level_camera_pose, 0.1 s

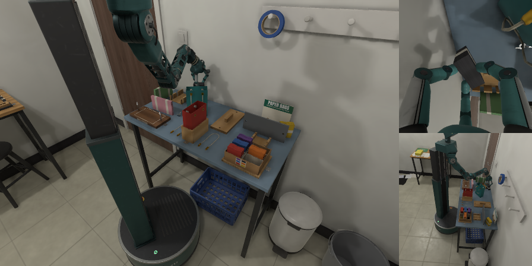R -10 529 1241, 7 97 21, -96 12 -24, 36, tips 0 -25 150, 26 15 152, -20 12 150. Base. Camera 680, -1 61 79, 100 2 0
R497632560507597521404512476036t500500500i500500500m500500500 B500500500

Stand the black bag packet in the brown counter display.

R494619556509596528406518470021t500505498i486492494m508496496
